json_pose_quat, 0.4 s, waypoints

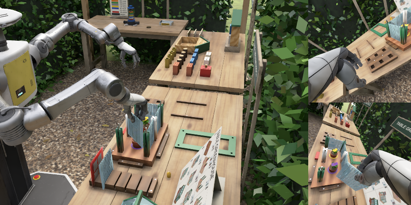R 735 -213 280, -1 8 -100, 66 75 6, 0, tips 17 42 134, 25 58 135, 7 57 135, -11 55 132. L 561 440 240, 1 -1 -100, -100 9 -1, 42, tips 14 -22 134, 25 -80 135, 6 -80 135, -11 -80 132. Base. Camera 976 -1226 926, -14 86 -48, 99 15 -1
{"right": {"position": [0.735, -0.213, 0.280], "rotation": [0.019, -0.353, -0.935, -0.037], "gripper": 0.000, "thumb": [0.017, 0.042, 0.134], "index": [0.025, 0.058, 0.135], "middle": [0.007, 0.057, 0.135], "ring": [-0.011, 0.055, 0.132]}, "left": {"position": [0.561, 0.440, 0.240], "rotation": [0.000, 0.674, -0.739, 0.005], "gripper": 0.042, "thumb": [0.014, -0.022, 0.134], "index": [0.025, -0.080, 0.135], "middle": [0.006, -0.080, 0.135], "ring": [-0.011, -0.080, 0.132]}, "base": [0.000, 0.000, 0.000]}

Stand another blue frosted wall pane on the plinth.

{"right": {"position": [0.715, -0.169, 0.315], "rotation": [0.023, -0.135, -0.987, -0.084], "thumb": [0.016, 0.055, 0.129], "index": [0.023, 0.051, 0.133], "middle": [0.006, 0.054, 0.134], "ring": [-0.011, 0.053, 0.130]}, "left": {"position": [0.560, 0.440, 0.240], "index": [0.024, -0.080, 0.135], "middle": [0.006, -0.079, 0.135]}}
